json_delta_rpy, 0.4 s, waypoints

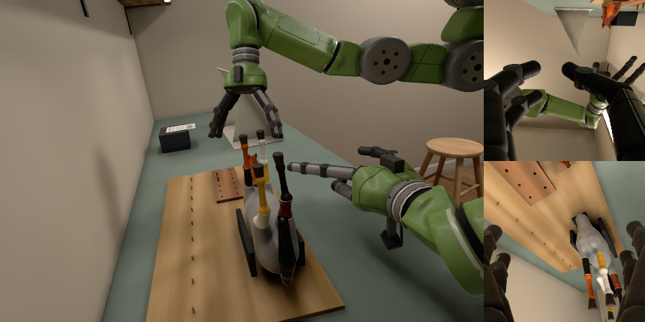R 555 -327 173, 21 27 -94, -78 62 0, 126, tips 18 -74 146, 18 74 146, -18 74 147, -18 -74 147. L 435 -130 139, -14 -99 -7, 99 -14 0, 21, tips 18 4 145, 18 -33 147, -18 -33 146, -18 103 129. Base. Camera 733 260 359, -24 -89 -38, -94 31 -12

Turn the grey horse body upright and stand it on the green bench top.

{"right": {"position": {"x": 0.2, "y": -0.3, "z": 0.4}, "rotation": {"roll": -0.3, "pitch": 0.1, "yaw": -0.5}, "thumb": {"thumb_x": 0.0, "thumb_y": 0.5, "thumb_z": 0.5}, "index": {"index_x": 0.0, "index_y": 0.2, "index_z": 0.3}, "middle": {"middle_x": 0.0, "middle_y": -0.3, "middle_z": 0.2}, "ring": {"ring_x": 0.0, "ring_y": 0.3, "ring_z": 0.2}}, "left": {"position": {"x": 0.3, "y": 0.4, "z": -0.2}, "grip": 0.59, "thumb": {"thumb_x": 0.0, "thumb_y": 43.7, "thumb_z": 1.3}, "index": {"index_x": 0.0, "index_y": -15.0, "index_z": 0.1}, "middle": {"middle_x": 0.0, "middle_y": -15.0, "middle_z": 0.1}, "ring": {"ring_x": 0.0, "ring_y": -55.4, "ring_z": 18.4}}, "base": {"forward": 0.1, "left": 0.2, "turn_left": 0.0}}
